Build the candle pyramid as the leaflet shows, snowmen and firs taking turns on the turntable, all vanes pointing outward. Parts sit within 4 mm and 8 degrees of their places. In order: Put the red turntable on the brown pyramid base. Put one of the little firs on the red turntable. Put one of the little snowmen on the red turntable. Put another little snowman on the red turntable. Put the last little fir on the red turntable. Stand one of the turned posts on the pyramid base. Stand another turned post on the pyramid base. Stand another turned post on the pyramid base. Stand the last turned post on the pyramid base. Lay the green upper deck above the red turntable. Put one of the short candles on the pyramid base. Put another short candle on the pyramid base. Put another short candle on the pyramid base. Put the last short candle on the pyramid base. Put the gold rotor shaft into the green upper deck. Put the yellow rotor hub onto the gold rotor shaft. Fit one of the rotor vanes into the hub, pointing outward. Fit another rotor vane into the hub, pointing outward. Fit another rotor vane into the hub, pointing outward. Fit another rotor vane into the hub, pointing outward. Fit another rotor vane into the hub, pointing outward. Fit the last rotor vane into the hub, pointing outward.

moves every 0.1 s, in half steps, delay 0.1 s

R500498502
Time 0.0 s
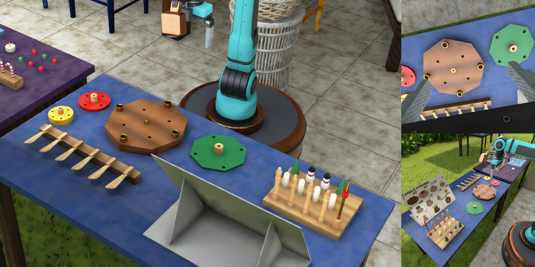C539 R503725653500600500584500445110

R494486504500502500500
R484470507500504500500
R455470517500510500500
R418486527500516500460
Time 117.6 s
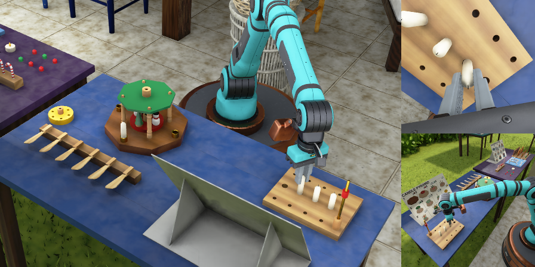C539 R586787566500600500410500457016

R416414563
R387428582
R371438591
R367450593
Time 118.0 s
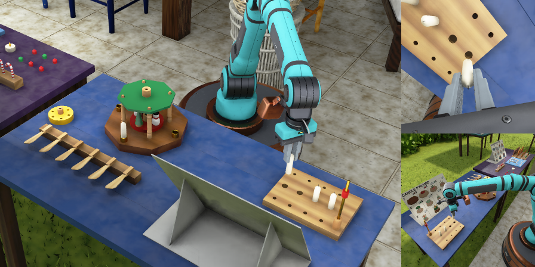C539 R574773574500600499409500458016

R364456595
R364458595
R362460594
R362460594
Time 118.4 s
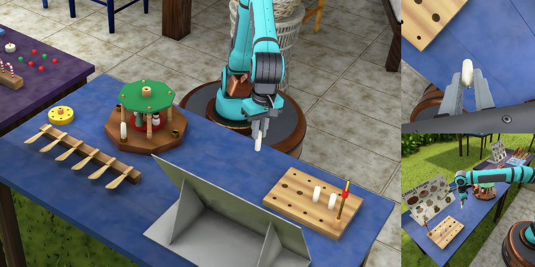C539 R548764591501600499409500458016

R360462594
R360462594
R360462594
R360462594
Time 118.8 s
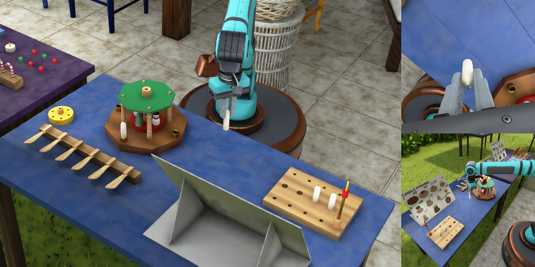C539 R527759605501600499409500458016

R360462594
R360462594
R360464594502498502500
R360464594
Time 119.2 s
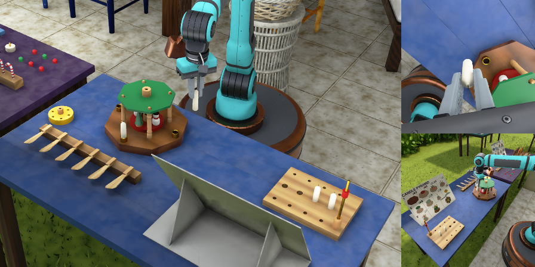C539 R504753621501600499409500458016

R358466594
R358470594
R358474594
R358482594
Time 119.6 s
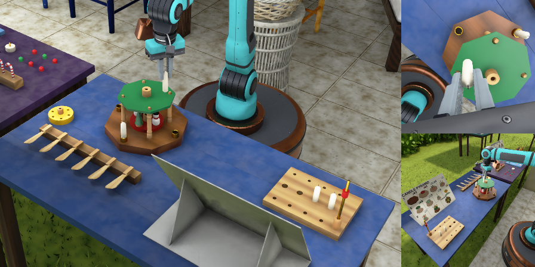C539 R480747636501600500410500457016

R359492592
R367516587
R382542575
R413578553
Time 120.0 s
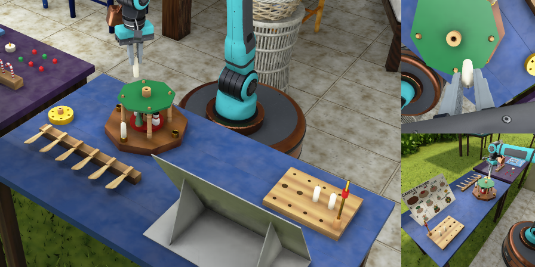C539 R456746652501600499410500457016

R442606531
R471628514
R486632505
R496612502
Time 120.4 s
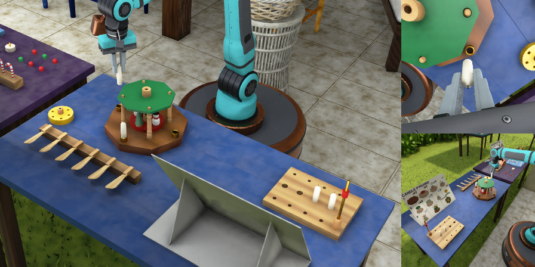C539 R444762659500600500410500457016

R500584502
R502548502
hold
hold
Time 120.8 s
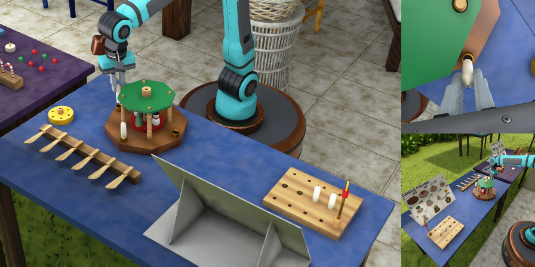C539 R443778659500600500410500457016

hold
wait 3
R504498498
hold
hold
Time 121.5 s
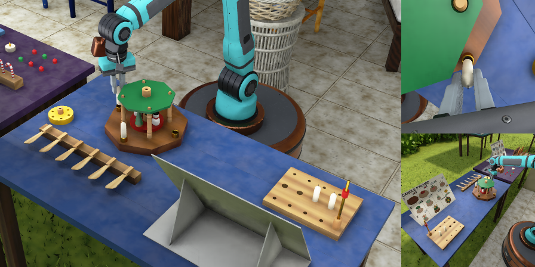C539 R443779659500600500410500457016

hold
hold
R502506502498502500500
R502514502
R502522504
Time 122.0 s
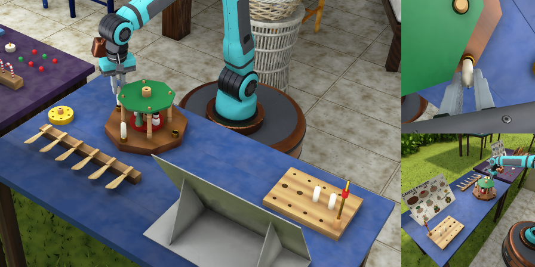C539 R444780659500600500410500457016

R502524502
R500526502
R502524500
R502516502
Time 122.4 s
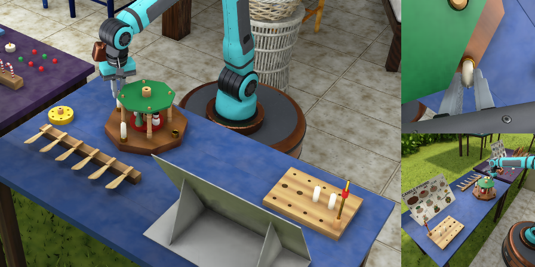C539 R443785659500600499409500458016

hold
hold
hold
R502500500500500500510
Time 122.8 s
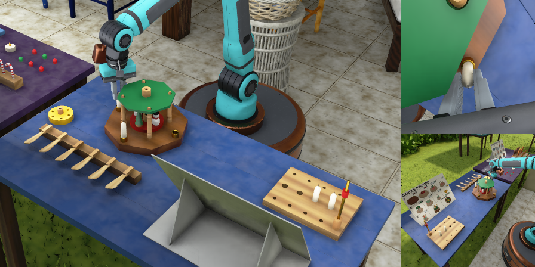C539 R443786659500600499409499458016

R502500500500500500509
hold
hold
R502492502
R502472502
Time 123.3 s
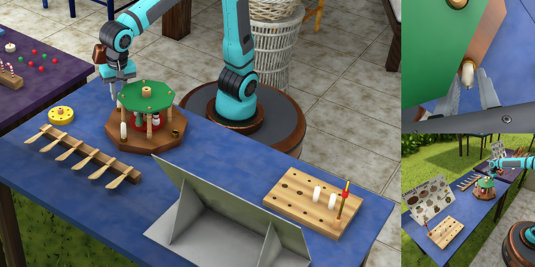C539 R443786659500600499409499458025

R504444502500494500500
R514404501500480500500
R530378496500460500500
R557376483500438500500
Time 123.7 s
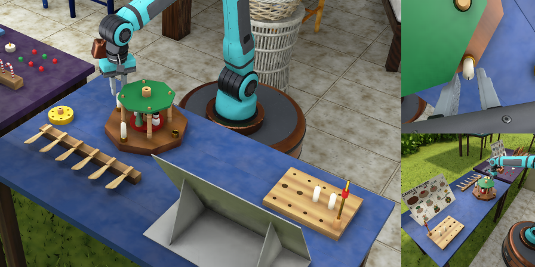C539 R444779659500600499411500454025

R584396469500422500509
R607430448500414500500
R624454433500412500500
R633476419500416500500
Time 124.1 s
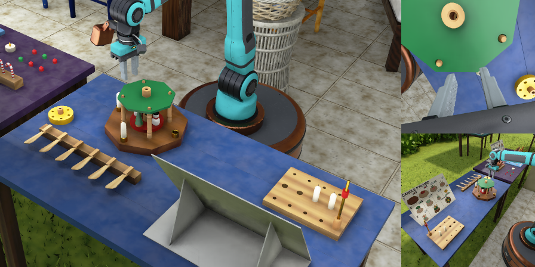C539 R456760654500600499437499422034

R637488414500418500500
R639496412500420500500
R639502412498420498500
R639504412498420498500
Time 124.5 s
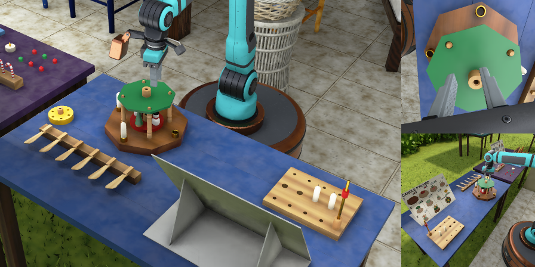C539 R481757638499600500488500401034

R637504412498420498500
R637504412500418498500
R637504412500418498500
R639504412498416498500
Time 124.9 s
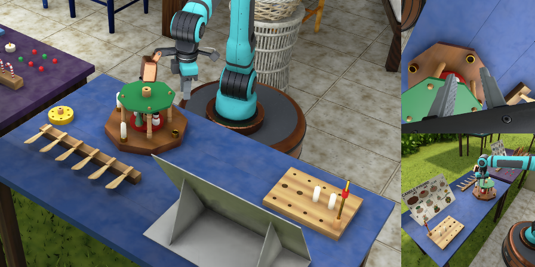C539 R502758625500600500529500404034

R639504414498414498500
R639500414498414498500
R637500414498414498500
R637500414498414498500
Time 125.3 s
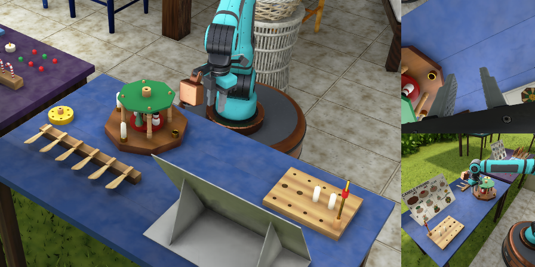C539 R525759610500600501572501431034

R639502416500412498500
R641500416500412498500
R641500416500412498500
R639500416498414498500
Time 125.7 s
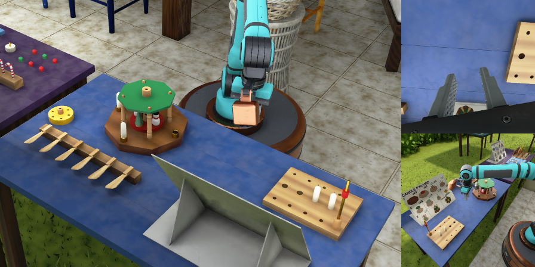C539 R549759595499600501597501476034

R637502416498414498500
R635508413498416498500
R631520409500418498500
R622538403500422498500
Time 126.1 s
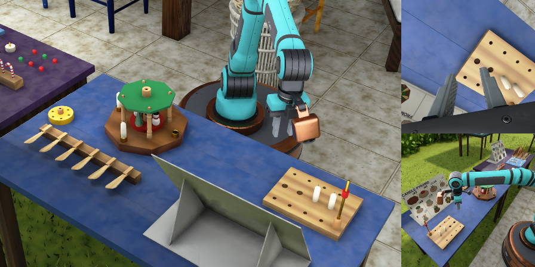C539 R573759580499600500596501528034

R608558402500428498500
R583580413498442498500
R560594429498458498500
R535588456498474498500
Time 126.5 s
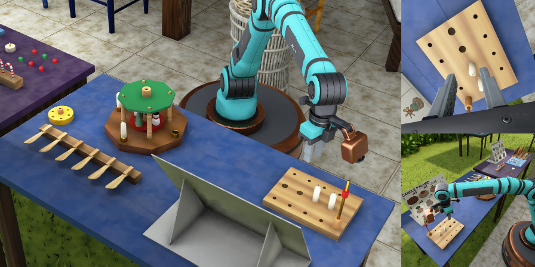C539 R592768564499600501575500566034

R517570477
R504540492
hold
R500504502500500500500
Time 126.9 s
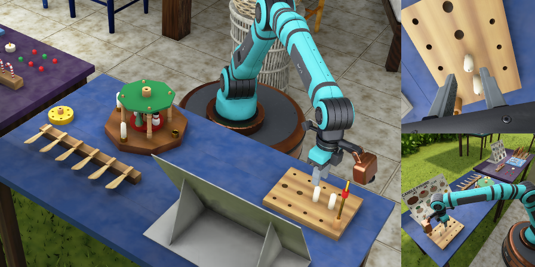C539 R596781558500600500567500574034

hold
hold
hold
hold
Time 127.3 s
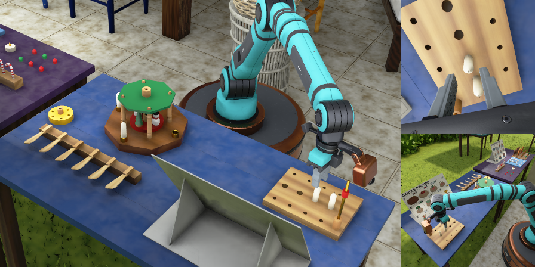C539 R597782558500600500567500574034

R498496502
R496496504
hold
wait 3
R502510504
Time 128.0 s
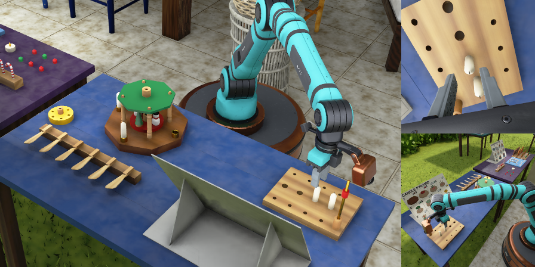C539 R596782558500600500567500574034

R504526504
R504540502
R502544502
R500538502
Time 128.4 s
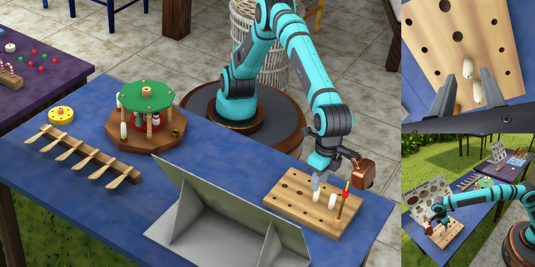C539 R597787558500600500567500574034

R498528504
R498514502
R500506502498500500466
R500498502
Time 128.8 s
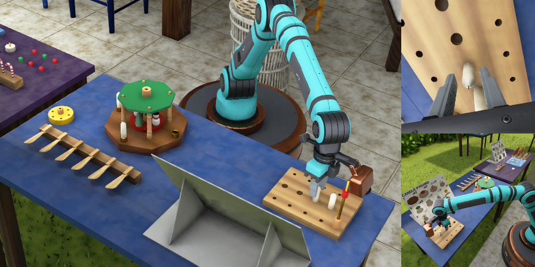C539 R596792558500600500567500574034

hold
hold
R500494502
R500478502
R498460504
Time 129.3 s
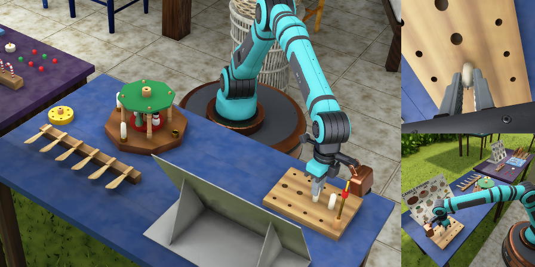C539 R597792558500600500567500574016

R493434510
R483420519
R452420539500504500500
R418428562500508500500
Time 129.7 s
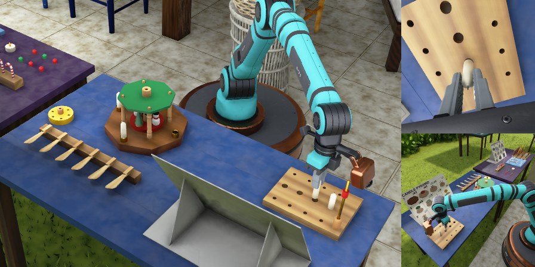C539 R596784559500600500567500574016

R389446580500512500500
R377458589500512500500
R369472593502512500500
R365480593502514502500
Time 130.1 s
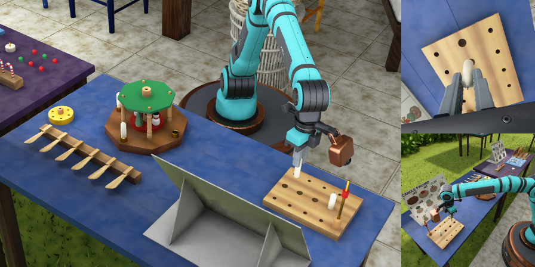C539 R577773572501600499572500569016

R363484590500514502500
R361484590500516502500
R361486590500516500500
R359488588500516500500
